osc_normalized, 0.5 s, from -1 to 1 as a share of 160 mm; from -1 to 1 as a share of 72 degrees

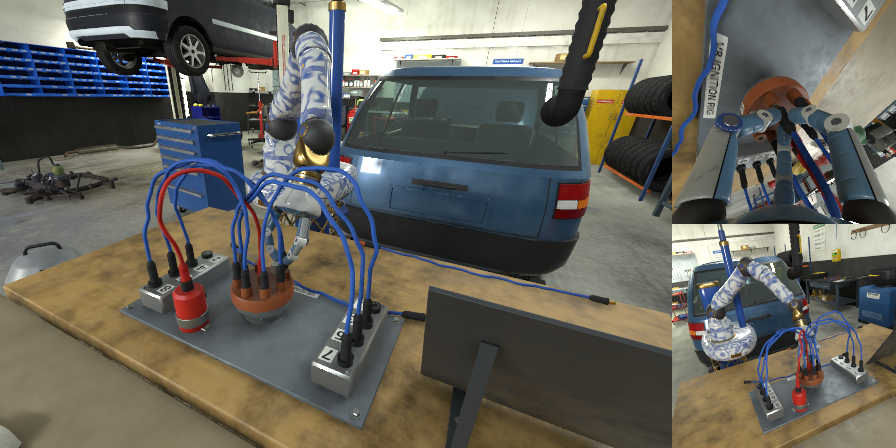R 557 336 129, 48 -2 -88, 87 -10 48, 12, tips 0 -12 144, 11 8 144, -13 8 145. Base. Camera 1000 639 432, -84 -37 -39, -42 91 3

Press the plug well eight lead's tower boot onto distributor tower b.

[0.002, 0.006, -0.004, -0.005, -0.001, -0.001, 1.00, 0.000, 0.000, 0.000, 0.000, 0.000, 0.000, -0.006, 0.003, 0.006, 0.000, 0.000, 0.000]
